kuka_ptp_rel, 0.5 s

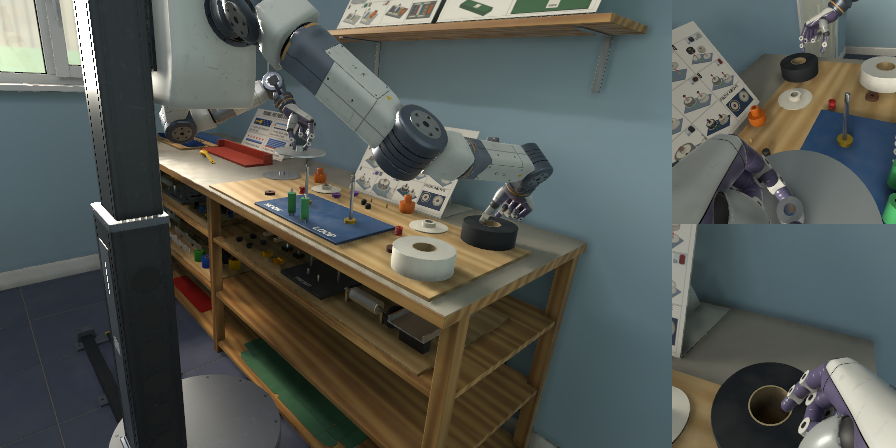R joints 31 45 -23 57 88 -52 -14, 626 -408 895, -1 51 -86, 100 0 -1, 36, tips 15 12 124, 15 81 125, 6 44 74, -10 40 66, -21 40 59. L joints 13 35 -13 115 72 -83 -3, 427 149 996, -31 -31 -90, -71 70 0, 8, tips 15 -31 123, 16 -63 124, 6 -45 63, -10 -42 56, -22 -42 51. Torso joints 811. Base. Camera -333 -915 1208, 62 71 -33, 77 -64 5

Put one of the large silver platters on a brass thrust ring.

R: PTP_REL {A1 0.07, A2 -0.06, A3 0.01, A4 -0.18, A5 0.04, A6 -0.04, A7 -0.13}
R: GRIP(36.0)
L: PTP_REL {A1 1.36, A2 -2.76, A3 -3.63, A4 -1.41, A5 -3.48, A6 1.38, A7 1.03}
L: GRIP(0.0)
